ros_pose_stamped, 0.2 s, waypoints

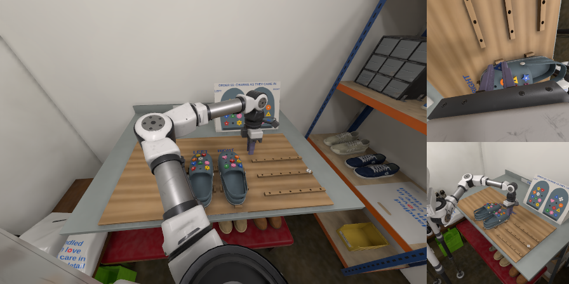R 733 9 120, -14 -10 -99, -92 -37 16, 17. Base. Camera 250 26 571, 71 23 -66, 31 -95 0
pose: {position: {x: 0.7331, y: 0.0090, z: 0.1201}, orientation: {x: 0.826, y: -0.557, z: -0.030, w: 0.079}}
gripper: {position: 0.0174}
base: {forward: 0.0000, left: 0.0000, turn_left: 0.000}

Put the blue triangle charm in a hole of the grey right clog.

pose: {position: {x: 0.7307, y: 0.0624, z: 0.1238}, orientation: {x: 0.822, y: -0.560, z: -0.040, w: 0.099}}
gripper: {position: 0.0000}
